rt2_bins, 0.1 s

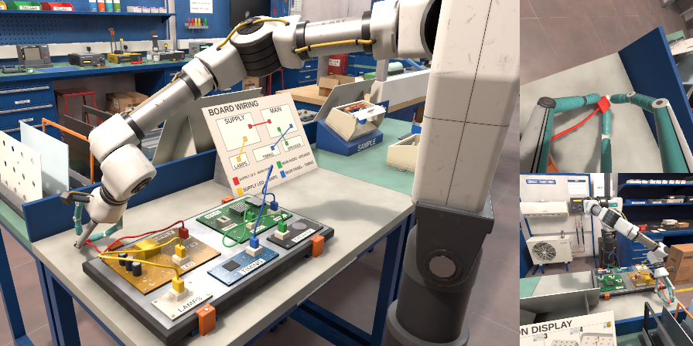R 753 10 879, 67 -10 -74, 22 -92 33, 21, tips 0 -18 199, 12 7 198, -16 9 199. Base. Camera 36 580 1377, 39 -84 -37, -90 -43 2

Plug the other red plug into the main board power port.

0 128 128 128 128 128 128 249 128 128 128 128 128 128 128 128 128 128 128 128
